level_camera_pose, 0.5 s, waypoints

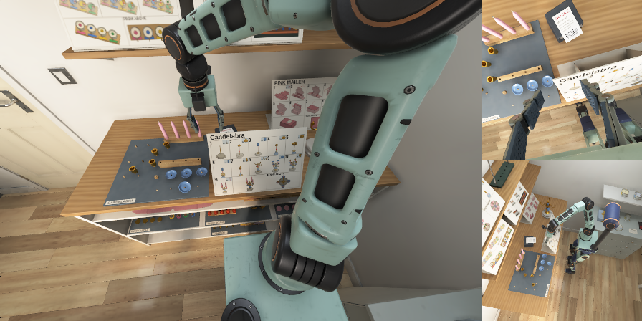R -119 393 453, -1 98 17, 99 -1 10, 76. Base. Head -7 53. Camera 716, 0 80 60, 100 0 0
R470598363499598517599499510076 B500500500 E500500

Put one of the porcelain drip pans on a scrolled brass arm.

R449609358506597522596500473076 B500499500
